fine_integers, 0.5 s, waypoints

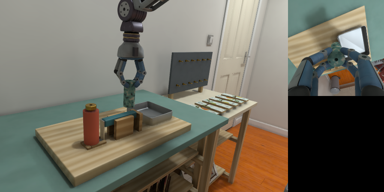R 357 -653 176, 0 0 -100, -95 31 0, 19, tips 20 -16 146, 18 18 146, -18 18 146, -18 -17 146. Base. Camera 809 -100 347, -66 -69 -29, -73 68 6
35686,-65271,17583,-18401,25427,55,1857,1952,-1624,14559,1842,1833,14571,-1842,1772,14566,-1842,-1651,14571,0,0,0

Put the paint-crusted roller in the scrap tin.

27275,-61964,15028,-18414,25399,60,404,1848,944,13181,1842,-1934,12484,-1842,-1903,12476,-1842,1929,12484,-21,-3,0
